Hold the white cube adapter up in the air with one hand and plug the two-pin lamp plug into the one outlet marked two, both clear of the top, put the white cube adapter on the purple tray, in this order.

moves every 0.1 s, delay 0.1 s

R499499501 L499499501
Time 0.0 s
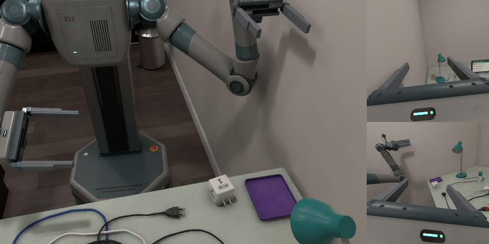C541 R435636399599511510505540409128e331676453 L567581438528507404404497472128e559659506

R504503500499500502500 L496506498502500501500e503502508
R511509498497499505460 L492519494505500501464e506504518
R521517496495498508460 L486535488510499502500e508506523
R530524495494497511460 L481550483513499504500e509506528
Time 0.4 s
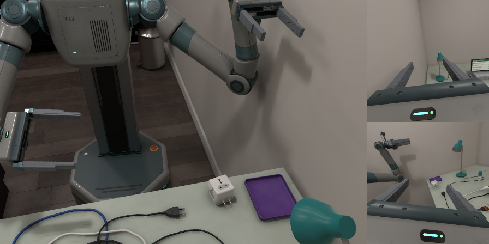C541 R438639399598515511504538408095e333675451 L564585436528512405404497472092e560660510

R536529493493497514460 L480560480516499505500e506506523
R544531494491496516467 L482565482517498505500e509502525
R550531496490495518500 L486568486518498505500e508499521
R503494507500500500500 L508495509498500500500e499500497
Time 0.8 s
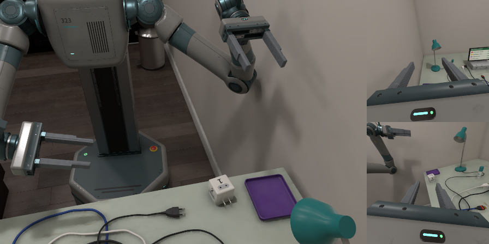C541 R447649394595530512503531405053e340670446 L555602426528527408405497470092e561662515

R491482512 L514483515e498499493
hold
L515491504498500499500e499498491
L515495496e499496489
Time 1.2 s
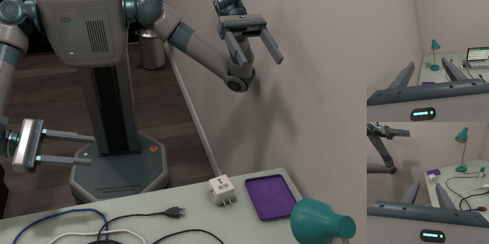C541 R444645397596525512503533406053e338671448 L556599433527524407404495471092e561663517

R504500501 L507503501500500501500
R504500501 L505505496
hold
L506503501500500501500
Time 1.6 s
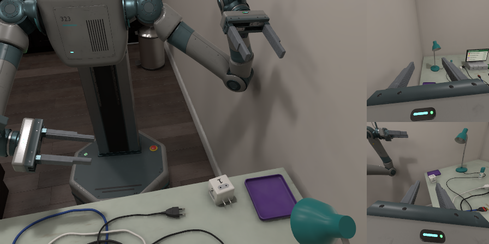C541 R445645397596525512503534406053e339671448 L559597439525521406404493473092e560666520

R500500501500501500500 L506501501500500500500
hold
hold
R503499500500500500500 L506502501500500501500
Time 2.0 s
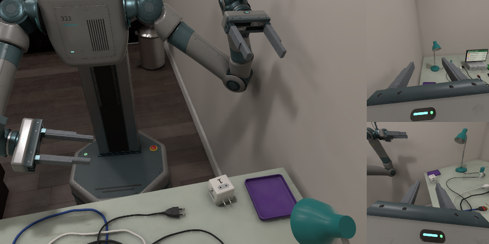C541 R444645397596525512503534406053e338671448 L559598439525521405404492473092e560666520

hold
hold
L505503500
hold
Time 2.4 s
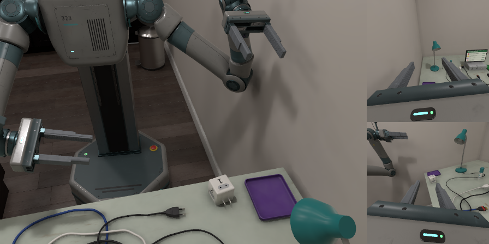C541 R443644397596524512503534406053e338671448 L559598439524521405404492473092e560666519

hold
hold
L505504499501500501500
R505500501 L504508496502500502500
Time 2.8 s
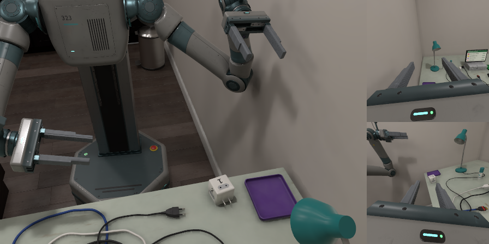C541 R444645397596524512503534406053e338671448 L559598438525522405404492473092e560666519

L501514489504501503500
L498521481506502504500
L494529472509502505500
L504501501500500500500
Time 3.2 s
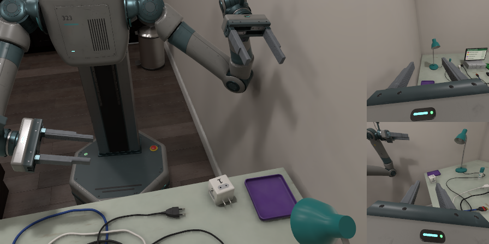C541 R444645397596524512503534406053e338671448 L558601436524524406404491473092e560666518

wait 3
R503500500
L505502500
Le495502491
Le492503485
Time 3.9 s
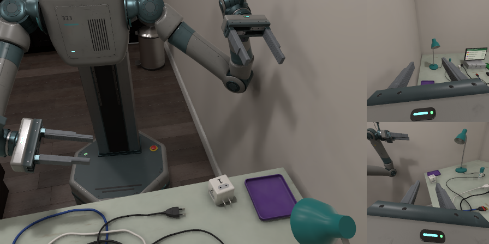C541 R444645397596524512503534406053e338671448 L558601436524524406404491474092e559666518

L503502501e489505480
Le489505480
hold
L497497501500500500500
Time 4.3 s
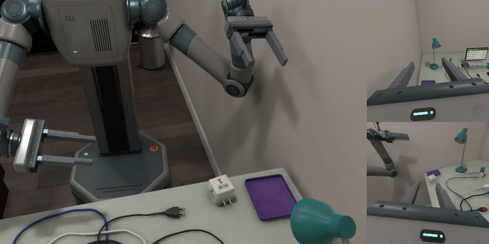C541 R446645396596525512503534406053e338671448 L560602436523525406404490474092e557667514

L495497503
L497498502
R499499501 L498500500
L498503495501501500500
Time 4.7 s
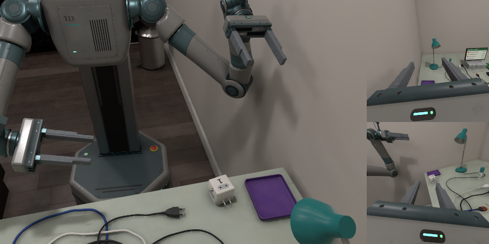C541 R444645397596525512503534406053e337672448 L559602436523525406404490474092e557667513

R501499501 L495507489503501501500
L490512483505502502500e501498497
L485518477507502504500e501496496
L481525471509503504500e501496496
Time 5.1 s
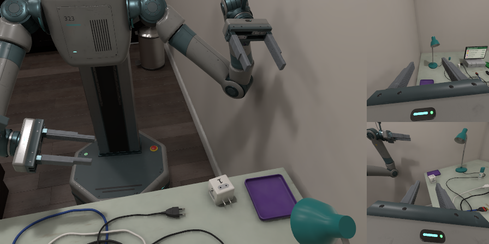C541 R445645397596525512503534406053e337672448 L558605432522528407404490475092e557667512

L477532467511503505500e500496494
L474539464513503505500e499495492
L472546462515503506500e499495491
L470552462516502505500e500494491
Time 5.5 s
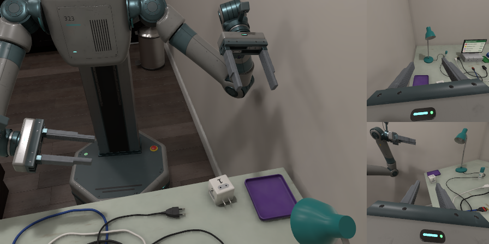C541 R445645397596525512503534406053e337671448 L550617420517542411404487476092e557665510

L470559464517501505500e500495492
L470564467518500504500e500495492
L471568472518499503500e499495492
R499499501 L473570476518499502500e499495492
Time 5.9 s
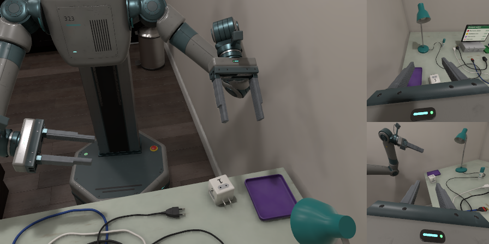C541 R445645397596525512503534406053e337671448 L541636408514559421404487474092e557663508

L476571482518498501500e499495492
L480570487517497500500e500495493
L483567492516496500500e500495494
L487562496515496499500e500496495
